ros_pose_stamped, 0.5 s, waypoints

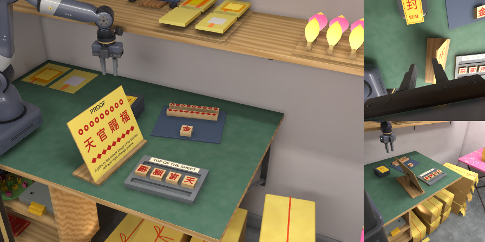R 275 -381 305, 0 0 -100, 26 -97 0, 35. Base. Camera -1033 -1312 1109, 76 36 -55, 43 -90 0
pose: {position: {x: 0.2754, y: -0.3807, z: 0.3052}, orientation: {x: 0.992, y: 0.129, z: 0.001, w: 0.002}}
gripper: {position: 0.0349}
base: {forward: 0.0000, left: 0.0000, turn_left: 0.000}

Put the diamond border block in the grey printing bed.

pose: {position: {x: 0.2835, y: -0.5000, z: 0.2805}, orientation: {x: 0.994, y: 0.106, z: 0.004, w: 0.005}}
base: {forward: -0.0001, left: 0.0000, turn_left: 0.000}
